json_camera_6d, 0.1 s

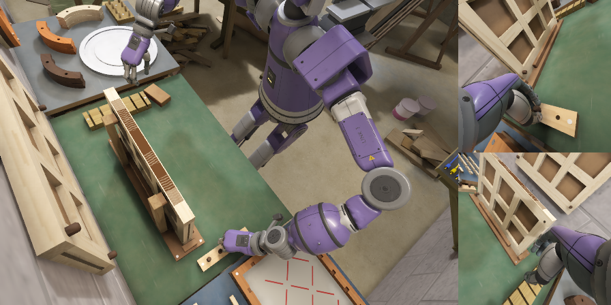R -307 -264 890, -15 50 85, -49 71 -50, 44, tips 15 17 124, 24 76 125, 7 76 125, -10 40 66. L 10 303 858, -16 50 85, 97 22 5, 14, tips 15 -32 124, 24 -60 126, 7 -61 125, -10 -40 66. Base. Camera 927, 15 -50 -85
{"right": {"position": [-0.307, -0.264, 0.890], "rotation": [0.861, 0.491, -0.135, -0.486, 0.715, -0.503], "gripper": 0.044, "thumb": [0.015, 0.017, 0.124], "index": [0.024, 0.076, 0.125], "middle": [0.007, 0.076, 0.125], "ring": [-0.010, 0.040, 0.066]}, "left": {"position": [0.010, 0.303, 0.858], "rotation": [0.166, -0.839, 0.518, 0.973, 0.224, 0.050], "gripper": 0.014, "thumb": [0.015, -0.032, 0.124], "index": [0.024, -0.060, 0.126], "middle": [0.007, -0.061, 0.125], "ring": [-0.010, -0.040, 0.066]}, "base": [0.000, 0.000, 0.000]}

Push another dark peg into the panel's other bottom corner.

{"right": {"position": [-0.306, -0.264, 0.890], "rotation": [0.861, 0.491, -0.135, -0.486, 0.715, -0.503], "gripper": 0.045, "thumb": [0.015, 0.017, 0.124], "index": [0.024, 0.077, 0.125], "middle": [0.007, 0.076, 0.125], "ring": [-0.010, 0.041, 0.065]}, "left": {"position": [0.010, 0.303, 0.858], "rotation": [0.166, -0.839, 0.518, 0.973, 0.223, 0.050], "gripper": 0.006, "thumb": [0.015, -0.035, 0.124], "index": [0.024, -0.054, 0.126], "middle": [0.007, -0.056, 0.125], "ring": [-0.010, -0.040, 0.066]}, "base": [0.000, 0.000, 0.000]}
